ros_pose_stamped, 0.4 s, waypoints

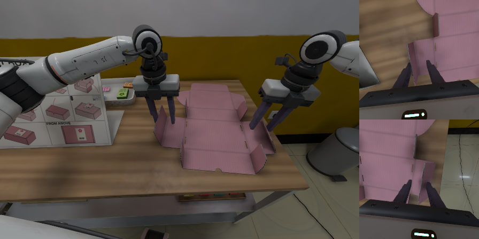R 519 -202 808, -1 8 -100, 11 -99 -8, 51. L 481 139 809, 0 -8 -100, 11 -99 8, 50. Base. Head 12 46. Camera 149 16 1170, 68 14 -72, 20 -98 0
right_pose: {position: {x: 0.5187, y: -0.2017, z: 0.8084}, orientation: {x: -0.998, y: -0.055, z: 0.002, w: 0.038}}
right_gripper: {position: 0.0508}
left_pose: {position: {x: 0.4812, y: 0.1392, z: 0.8092}, orientation: {x: 0.997, y: 0.058, z: 0.000, w: 0.042}}
left_gripper: {position: 0.0502}
base: {forward: 0.0000, left: 0.0000, turn_left: 0.000}
head: {pan: 0.201, tilt: 0.800}

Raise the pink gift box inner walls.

right_pose: {position: {x: 0.5224, y: -0.2295, z: 0.7584}, orientation: {x: -0.998, y: -0.059, z: 0.000, w: 0.001}}
right_gripper: {position: 0.0108}
left_pose: {position: {x: 0.4776, y: 0.1671, z: 0.7592}, orientation: {x: 0.998, y: 0.058, z: -0.003, w: 0.003}}
left_gripper: {position: 0.0102}
base: {forward: 0.0000, left: 0.0000, turn_left: 0.001}
